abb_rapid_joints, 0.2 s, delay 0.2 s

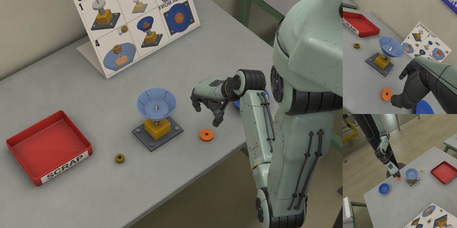R joints 45 -9 114 20 -74 -34, 425 -230 108, 0 0 -100, 98 -21 0, 35, tips 19 19 149, 19 93 150, 8 52 89, -13 48 79. Torso joints 828. Base. Camera -127 683 1442, 37 -50 -78, -81 -59 -1
MoveAbsJ [45.4,-8.9,113.9,20.2,-73.7,-33.6], vmax, fine, tool0;
g_MoveTo 34.7;
Set_thumb [18.9,18.8,148.6];
Set_index [19.5,93.4,150.0];
Set_middle [8.3,51.9,89.0];
Set_ring [-13.4,48.1,79.0];
Set_torso [828.4];
Set_base [0.0,0.0,0.0];

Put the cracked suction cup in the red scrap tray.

MoveAbsJ [35.6,-3.5,120.7,14.2,-83.1,-21.0], vmax, fine, tool0;
g_MoveTo 45.4;
Set_thumb [19.1,10.5,148.6];
Set_index [19.5,101.8,150.0];
Set_middle [8.3,51.9,89.2];
Set_ring [-13.4,48.2,79.7];
